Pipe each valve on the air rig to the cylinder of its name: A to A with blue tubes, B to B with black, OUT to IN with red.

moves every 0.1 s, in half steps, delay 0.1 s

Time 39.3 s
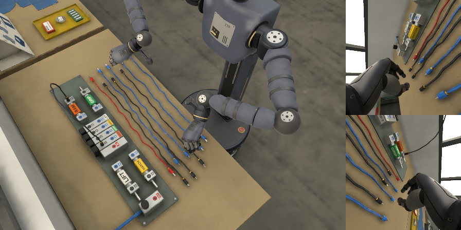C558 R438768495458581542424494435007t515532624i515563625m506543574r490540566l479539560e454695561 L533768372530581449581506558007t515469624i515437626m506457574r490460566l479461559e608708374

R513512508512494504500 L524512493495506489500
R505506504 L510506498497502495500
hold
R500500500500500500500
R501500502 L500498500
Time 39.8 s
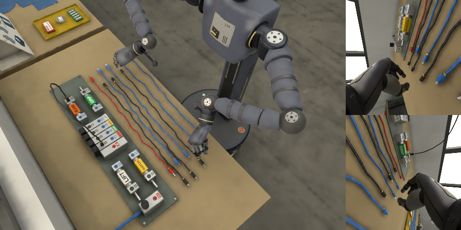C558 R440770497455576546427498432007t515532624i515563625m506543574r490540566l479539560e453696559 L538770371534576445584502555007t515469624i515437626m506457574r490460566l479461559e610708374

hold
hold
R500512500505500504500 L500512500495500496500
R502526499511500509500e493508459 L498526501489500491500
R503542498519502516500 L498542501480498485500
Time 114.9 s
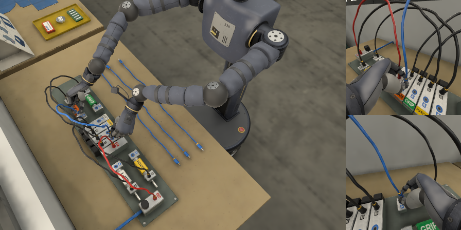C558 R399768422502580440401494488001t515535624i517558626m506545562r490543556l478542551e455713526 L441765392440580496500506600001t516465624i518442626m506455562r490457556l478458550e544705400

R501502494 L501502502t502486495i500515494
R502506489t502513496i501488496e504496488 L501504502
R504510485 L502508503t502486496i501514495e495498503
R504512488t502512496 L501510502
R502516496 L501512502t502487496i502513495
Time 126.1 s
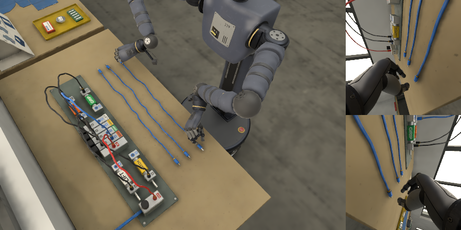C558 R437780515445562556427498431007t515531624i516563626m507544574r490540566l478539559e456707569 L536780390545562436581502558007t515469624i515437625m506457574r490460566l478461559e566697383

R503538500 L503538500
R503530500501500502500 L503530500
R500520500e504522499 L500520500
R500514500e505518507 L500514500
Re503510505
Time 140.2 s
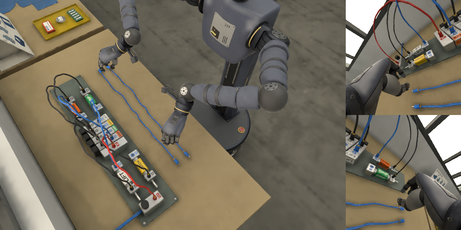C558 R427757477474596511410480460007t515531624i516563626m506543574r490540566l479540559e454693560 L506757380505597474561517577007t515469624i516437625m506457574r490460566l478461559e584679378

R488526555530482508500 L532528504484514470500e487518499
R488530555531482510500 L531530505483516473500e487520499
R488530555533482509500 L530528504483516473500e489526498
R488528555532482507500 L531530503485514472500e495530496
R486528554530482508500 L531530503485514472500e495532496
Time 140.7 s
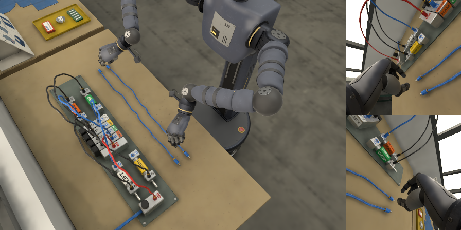C558 R423765493463587533420488441007t515531624i516563626m506543574r490540566l479540559e455693567 L515765380525588459575510566007t515469624i516437625m506457574r490460566l478461559e581685378

R488528552529484506500 L530528504484514474500e492524499
R489524547526484506500e507512524 L525524504487512478500e488520501
R493518535521488505500e506518523 L520520503490508482500e496524498
R495512521512494504500e505514514 L513512501493506490500e497518500
R499506508 L507506500e502510499
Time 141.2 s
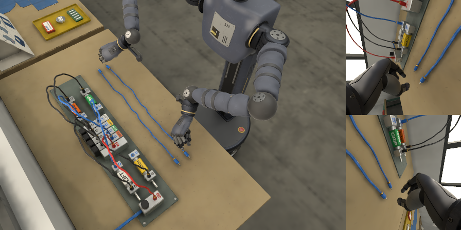C558 R421770504454577545428498430007t515531624i516563626m506543574r490540566l479540559e457697572 L521770380535577447582502557007t515469624i516437625m506457574r490460566l478461559e580691378

L503502500499500498500
R500498500500500500500
hold
R501502502 L500502500
R503512500505498507500 L500512500495500496500
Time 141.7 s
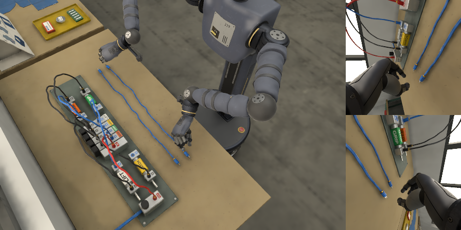C558 R421770504454577545428498430007t515531624i516563626m506543574r490540566l479540559e457697572 L521770380536576446582502557007t515469624i516437625m506457574r490460566l478461559e579692378

R503524500511496512500 L500524500489500491500
R503540500517494517500 L498538501481498487500
R503552500521494519500e489542464 L498550501476498483500
R504554499516494516500 L497554502481498487500
R503550500510496510500 L498548501487498492500
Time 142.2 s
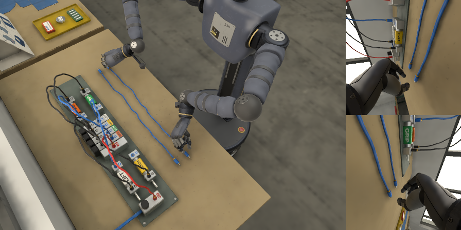C558 R421780505442563552432498427007t515531624i516563626m506543574r490540566l479540559e455705564 L521780380544563436581501558007t515469624i516437625m506457574r490460566l478461559e568700382

R503538500505498507500 L501538502e476526514
R503530500 L503532500
R501520502 L500522500
R500514500 L500514500
hold
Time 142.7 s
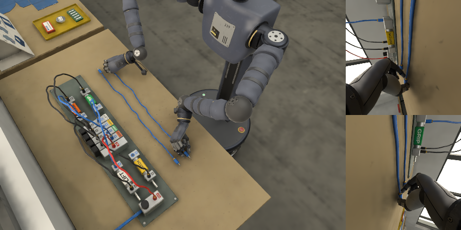C558 R421787505440560553433498426007t514531624i516563626m506543574r490540566l479540559e454709561 L521787380546560434581502558007t514469624i516437625m506457574r490460566l478461559e564705385

Lt501499500i500501500
Rt501500500 Lt501494499i501507498m500500499r500500499l500499499
Lt502488497i502513496m500500497r500500497l501500497
Rt501504500i500496500 Lt502486496i502515495l501499497
Rt501505500i500495500 Lt502488496m500500497r500500497
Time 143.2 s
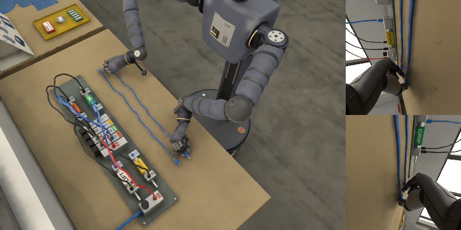C558 R421788505440560553433498426007t514531624i515562626m506543574r490540566l479540559e454709561 L521788380545560434581502558001t514465623i516441624m506457572r490460563l479461557e564705385

Ri501494500 Li502512496m500500497r500500497l501499498
Rt501505500i501493500 Lm500500497l500500498
Rt501501500i501496499 Lm500500497r500500497l500500498
Rt501507498i501491497m500500499r500500499 Lt502488496m500500497r500499497l500500498
Rt502513495i503486494m500500497r500500497l500500498
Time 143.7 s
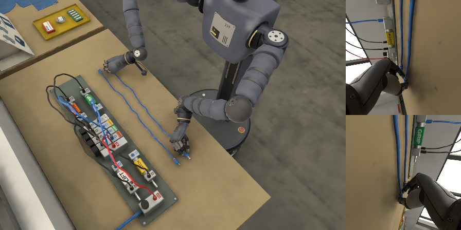C558 R421787505440560553433498426002t514534625i516559626m506543574r490540566l479540559e454709561 L521788380545560434581502558000t515464623i516442624m507456567r490460560l479460554e564705385

Rt502517494i503483493 Lm500500497r500499498l500499498
Rm500500497r500500497l501500497
R501496502i503483494m500500497r500500497 L500496500
R501490502m500500497l501501498 L500490500i502513496m500499498r500499498l500499499
R500490500t502513496i502486495m500500497r500500497l500500498 L500490500t502490497i502510497
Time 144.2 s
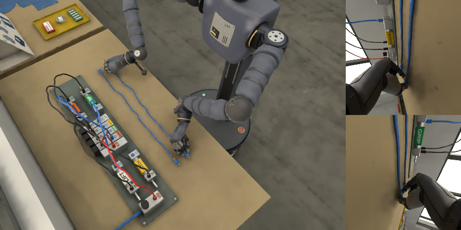C558 R421787505440560553433498426000t514536624i517558626m506544569r490540562l479540556e455709561 L521787380546560435581502558001t515465623i516442624m507456564r490459557l478459552e564705384

Rt502509498i501491497m500500497l500500498 Lt501495499i501506499l500499499
Rt501507498i500492498m500500497r500500497l500500498 Lt501497499i501504499r500499500
Rm500500497l500501498
R500496500t501510497i501490497m500501498r500501498 L500496500t501494499i501506498m500500501l501501501
R500480500495500496500t502514496i503486495m500501498l500501499 L502480499504500502500t501489497i501510496
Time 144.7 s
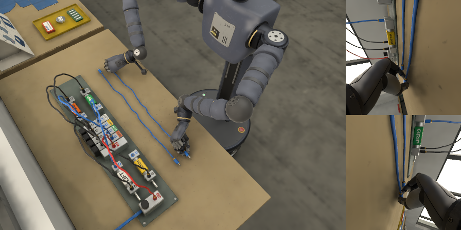C558 R421786505440560553433498426001t515535624i516558626m506544565r490540558l479541552e455708562 L521786380546560435581502558002t515466624i516442625m507455563r490458556l478458551e565704384

R500460500491500491500t502515495r500501499l500501499 L502460499509500506500
R499444498490506482500t502516495i503485495m500500498r500501499e505462535 L498444501520496508500t501488496i502511496m500500499l500499499e535452477
R500438497488510472500e507454534 L493438505529492506500
R500442493489512466500t502517494i501484493r499501499l500500499 L489442505535490505500t501486496i502513496
R501450492490514465500t502515495i501484494r499501499 L489452508537490504500t501488496i501511496r499499499
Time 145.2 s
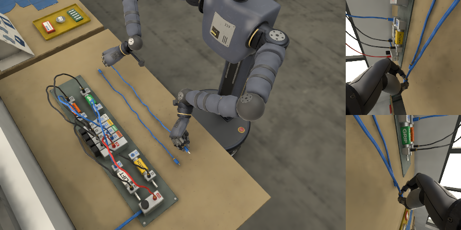C558 R422773504456575550429504430001t515536624i517558626m506545563r490542557l478542551e456699570 L520773381545574450578494562001t515465624i517442625m507455563r490458556l478458551e574694379

R501454492492514464500 L486456508536490502500
R501458492492514464500i503485495r500501499 L486458508537490501500
R500460493494514463500 L487458509537490501500
R501462492494514463500 L489460508536490502500
R501462492492514464500 L486462508536488502500
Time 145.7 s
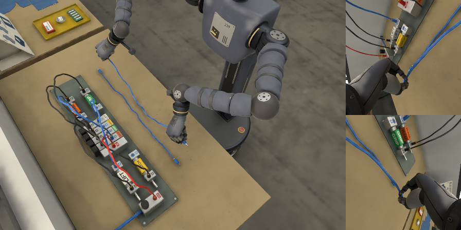C558 R423763502489587548425524439001t515536624i517558626m506545563r490543556l478542551e457694572 L517762385547586481573474563001t514465624i516442625m507455563r489457556l478458551e582689377

R501462492492516464500 L484464509536488502500e515488497
R502460489490516465500 L482462510536488502500e509490499
R502462486490516465500 L481462511535488505500e509492499
R502462482489516466500 L476460512533486506500e504498499
R501460477485518469500 L473460514533484509500
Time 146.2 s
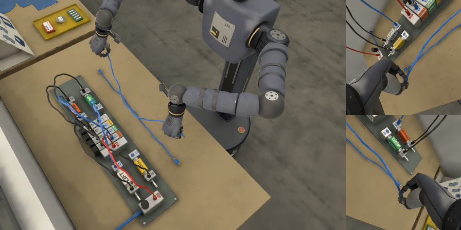C558 R425752498524589538427543446001t515536624i517558626m506545563r490543556l478542551e456691569 L511752389544588515567456560001t514464624i516442625m507455563r489457556l478458551e585687377

R500460476485520472500 L468462517530480511500
R502460472483520473500 L462460519526478513500
R502460464478522476500 L455460522524476517500
R502462462476524480500 L451462525521474519500
R502464457475524486500 L448464527517472520500
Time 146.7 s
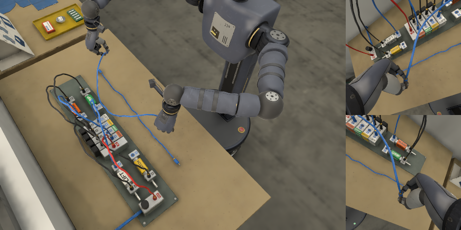C558 R426742489550585515428551452001t515536624i517558626m506545563r490543556l478542551e455690566 L500742395526586544561450562001t514464624i516442625m507455563r489457556l478458551e583688377

R501466453476524490500t503515495e500492497 L444464528511470522500e485490506
R500468448475526496500 L441468527506470523500e483486507
R502472447474526498500 L438472527502470523500
R501480446475524503500 L436476523499468523500
R497484443476524504500 L431480520497468524500
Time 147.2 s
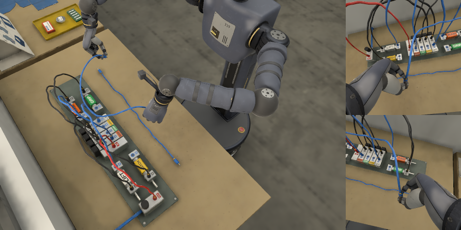C558 R427734474553583484420543458001t515536624i517558626m506545563r490543556l478542551e455689565 L483734403495586551551458575001t514464624i516442625m507455563r489457556l478458551e577685379

R495492440477524506500 L427488515494468523500
R492498437480522509500 L426494510491468521500
R490506436480520514500 L423502505487470519500t502488496i502514495
R487512436483520517500 L421508502484470519500t503485495i503516494e437494535
R484524435485520520500t504516494i502483493 L420518498481470518500t502488496i502513495e431498541
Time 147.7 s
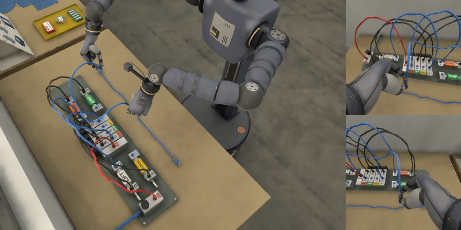C558 R423734456539583460409528469001t515536624i517558626m506545563r490543556l478542551e454690560 L461733405466586537534474590001t515464624i516442625m507455563r489457556l478458551e564684386

R483530434487518524500t504519493i502480492 L419522493478470518500t502485495i503516494e430504547
R482540437487518524500t504522491i503477490 L421536489477470516500t502482493i503519492
R482552439487518524500t503525490i504475489 L426548489477472516500t502479492i504521491
R483574448487518524500t503528488i505473487 L437570491479474515500t503476490i504524489
R486592459488514521500t503530486i506470485 L450590491480476514500t503473488i505526487
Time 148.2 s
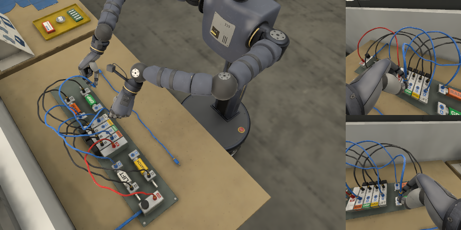C558 R418747439514583446402505482000t517536624i516557626m506545563r490543556l478542551e452696549 L440744401447584510512496599000t515464624i516443625m507455563r489457556l478458551e545690399

R490600475490510517500e500558473 L470600492485480513500e457560543
R492594489491508511500e502552479 L487596495490486510500
R496570498493506507500t503526489i505473487e504546488 L497572495493492507500t503477490i504523489
R499544498496504505500t501518493i503481492 L502546499496496505500t503480492i503521491
R498518501t501514495i503485494 L502520499t502488496i501513495m500499499
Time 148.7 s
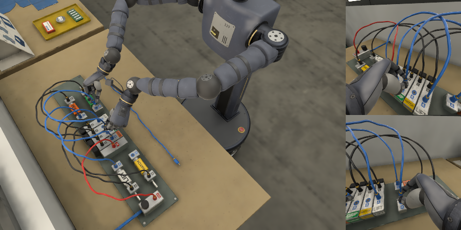C558 R416767435503580440401495488000t517536624i516558626m506545563r490543556l478542551e453709544 L435764399440580496501505600000t514464623i518442625m507455563r489457556l478458551e539703407

Lt503490497i500511496
Lt503489497i498512496
Lm500500501
hold
hold
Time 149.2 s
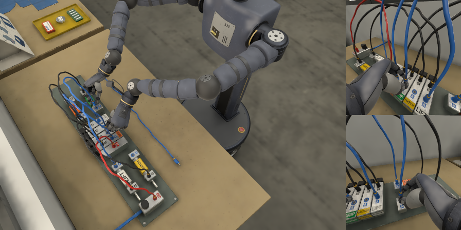C558 R415768436503580440401494488001t516536624i517558626m506545563r490543556l478542551e453710544 L436765399440580496501506600001t514465624i516442625m507455562r489457556l478458551e538704408

Lt502486496i502513495
hold
hold
R500502500t500515495i501482494 L502502499t503485495i502515495
R500508500 L502508496
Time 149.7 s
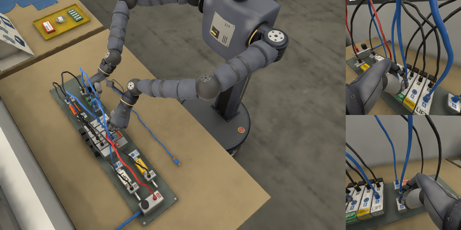C558 R415768436502580440401494488001t516536624i516558626m506545563r490543556l478542551e453710544 L436765399440580496500506600001t514465624i517442625m507455563r489457556l478458551e539704408

R502514499t501516495 L502514496
R502516499i503482493 L502516499t502484495i502516494
R503516500 L500516500
R503514500 L498512501
L501510502t503482494i503517493
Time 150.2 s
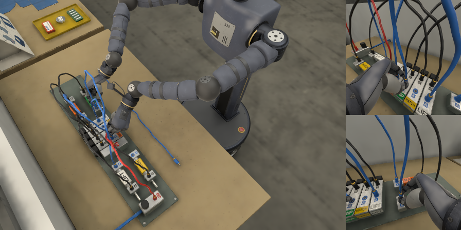C558 R416772436502580440401494488001t515535625i516557626m506545563r490543556l478542551e453712543 L436768399440580496500506600001t514465624i516442626m507455563r489457556l478458551e538706408

Lt503479492i503521491
Lt504475490i504524489
R500504500 L499506498t503473488i500526487
R500504500t502520493i504481493 Lt504469486i496528485
Rt501517494i503484494 Lt507469485i503530483
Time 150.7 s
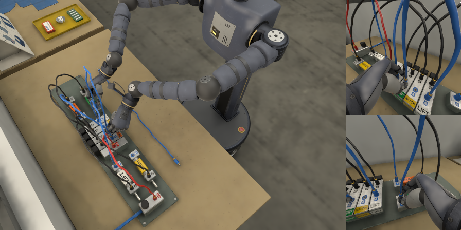C558 R416772436502580439401494488001t515535625i517557626m506545563r490543556l478542551e453712543 L436769400439579496501506600000t511464624i517443625m507455563r489457556l478458551e538707408

R500506497501506502500t501519493i502482493 L499510496t507470487i504529485
R502508496501512502500t501514495i499485494 L499512496t507472488i504527487
R505510497501516502500t502517494i502483493 L499516496i504526487
R505512497501518502500t503519493i504481492 L499518496t506473489i504526488
R502512496501512502500t503521492i504480491 L499518496i504525488
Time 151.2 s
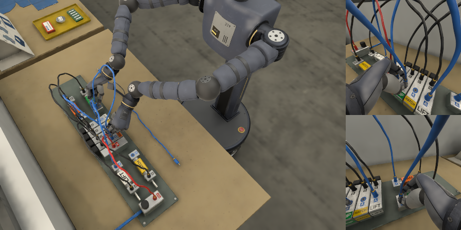C558 R416773436495580440400492499001t515535624i517557626m506545563r490543556l478542551e454715541 L436769399439579496501506600000t512464624i517443625m507455563r489457556l478458551e538707408

R500512497500506500500t503523491i503478490 Lt506474489
Rt503525490i500476489
Rt504526489i499475488 Lt505474490i504525489
Rt505525490
R498510497i504475489
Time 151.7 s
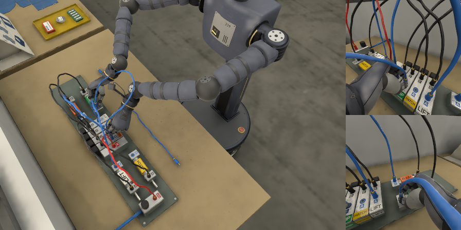C558 R417773436493579439400492502000t514536624i516557626m506545563r490543556l478542551e454715541 L436770399439579496501506600000t512464624i517443626m507455563r489457556l478458551e538707408

hold
Rt505530487i506472486 Lt506470487i505529486
R499508498502496499500t507537481i508464480 L498512497499496498500t507462481i506536479
R498506497502492499500t506538480i508463479 L499512498t508461480i507537478
Ri508463478 L499512498499496498500
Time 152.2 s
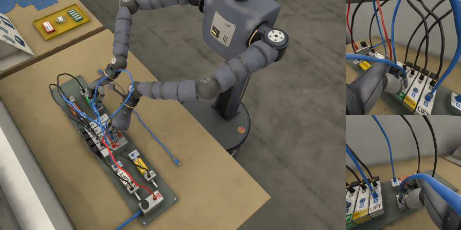C558 R417773435494579440400492499000t515536624i516557626m506545563r490543556l478542551e454715541 L436770399439579494499506600000t512464624i517443626m507455563r489457556l478458551e538708409

R499508498
R500512497501502502500e500500497 L500518497t508461479
R500520497500504503500t507537480e501506492 L499526496i507537477
R500528497501506504500 L498534497499498498500e501530509
R499536496502506503500 L498542497e498538511
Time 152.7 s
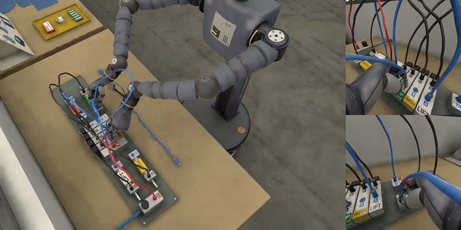C558 R417774436491579439401489501000t516537624i516558626m506545563r490543556l478542551e454716540 L436770400439579493498508600000t513463624i517443626m507455563r489457556l478458551e538710410

R498540494503506500500 L498546497e500536510
R498542494 L495548496e500532510
R498540494503502498500 L495548496
hold
hold
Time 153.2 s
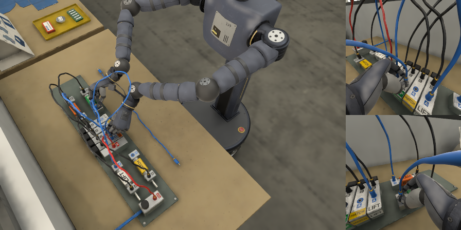C558 R417776436487578439401487505000t518538624i516559626m506545563r490543556l478542551e454718539 L436772400438578491497509600000t516462624i517441626m507455563r489457556l478458551e538713411

hold
R498520497505500494500 L498526497e501516502
R498510497503500490500 L498514497e505516497
R497500495502500489500 L498502497505498497500
R496490498501498492500 L500492497505500497500
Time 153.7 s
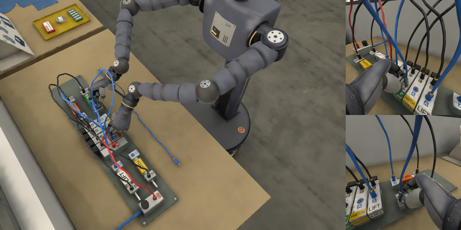C558 R416775435491579440400492505000t517538624i516558626m506545563r490543556l478542551e454716539 L436771399439579492497507600000t515462624i517442626m507455563r489457556l478458551e539714410

R496490498501498494500 L500490497503500498500
R499492498t504534483i508464480
Rt504535482i508463479
Rt505537480i508462478
hold
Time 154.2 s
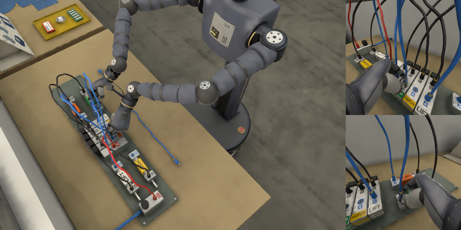C558 R416775435493580440400494504000t516537624i516558626m506545563r490543556l478542551e454715540 L435771399440580494497506600000t513462624i516442626m507455563r489457556l478458551e539714409

hold
hold
R500496500t505533484i507467483 L503496498t507463481i508539477
R500498500t502515495i503485495 L502498499t506469486i506533483m500501501r500501501l500501501
Rt500499500i500501500 L502500499t503487495i502515493m500503504r500502504l501502505
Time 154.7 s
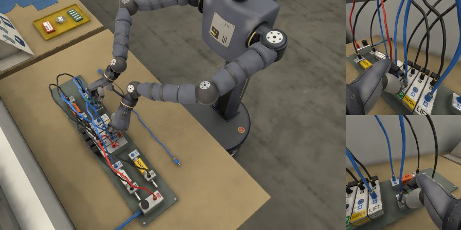C558 R416775435493580440400494504000t516536624i516558626m506545563r490543556l478542551e454715540 L435771399440580493497506600000t513463624i516442626m507455563r490457556l478458551e539714409

R502500499t500498500i500502500 Lt502503500i500499499m499501509r500501506
Rt500498500i499503500 Lt502506500i499495499m499501506r500502508l501502507
R501500502t500497499i499504499 L504498499t502506501
R502486510t500496499m500499504r500499504l500499503 L512484499i500496500m500500503
R504468519t500497500 L523464498499500498500t500502500m500500504r500500502
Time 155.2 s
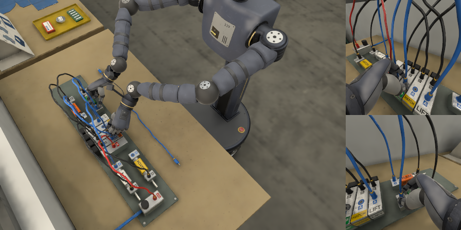C558 R416774436493580440400494504007t515532624i515563625m506544563r490543556l478542551e454715541 L436770400440580494497506600007t515469625i515438625m506457571r490460565l479461559e539714408

R508444536507498503500i500501500m500499508r500498507l501498506e493462539 L543442499497504495500t500500499l500500501
R512428552513494505500t500500501i500499500l501499504e493446549 L564430501494508487500i499497500
R515432563522490507500r500501503l500500503 L580438502492514479500t500499500i499499500
R516446565529486509500m500501503r500500502l500500502 L586454503489518474500i500501500
R517460562531486510500m500500502r500500502 L584468502486518470500e547452455
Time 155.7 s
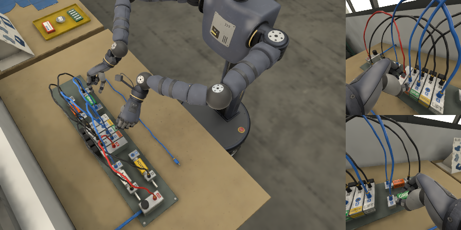C558 R419758450492587452401489496008t515531625i515563625m507543571r490542563l478540557e453703553 L453756399450586492507513599008t515469624i515436625m506457574r490460566l478461560e550702395

R516466557531486510500m500500502e504478519 L580476500487518468500e542452466
R512476555530484511500m500500502l501500501e504492517 L575484496487518468500i500501500e538458471
R508484553529484509500r500499501e502468530 L570492492486520470500e537464476
R503490549529484509500 L565498488486520470500e534472479
R499494544531486510500l500499501 L557500484485518469500
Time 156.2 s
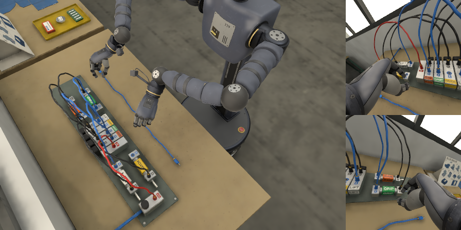C558 R421752465488596475404483479008t515531625i515563625m507543574r490540566l479540559e454695562 L473752398473595487528521594007t515469624i516437625m506457574r490460566l478461560e560691387

R498506543531486510500 L554508479487518468500
R496508539530486511500 L550512477488518469500
R492514537530486511500 L546516475486518470500
R491516536531486510500 L543518474486518470500e519484492
R488520535531486510500 L541520471486518470500e515486494
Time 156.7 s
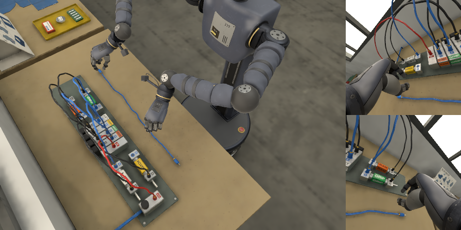C558 R420755477480598501410482461008t515531625i515563625m507543574r490540566l478539560e455693565 L487755391497597477549521585007t515469624i516437625m506457574r490460566l478461560e567688384

R488522535530486511500 L540522470486518470500e517490493
R487526534530486511500 L539526468486518470500e517492493
R487526534530484511500 L537526469485520472500
R486528532530484511500 L536528467485520472500
R486528532530486511500e498498494 L537530466486518470500
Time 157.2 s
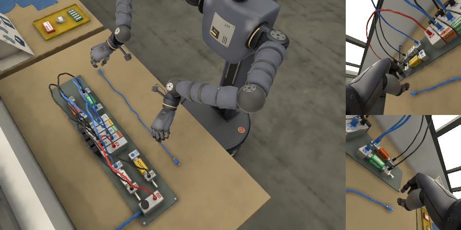C558 R416762487469592524418487445008t515531625i515563625m507543574r490540566l478539560e455694566 L498762382518591463568516572007t515469624i516437625m506457574r490460566l478461560e570686382

R486530532531486510500 L537530466486518470500
R486530532531486510500 L537530469488518472500
R487530531529486509500 L535528470487516475500e513514494
R488524528524488510500 L530524474488514476500e518522490
R492516523517492507500 L523518481492512481500e518522490
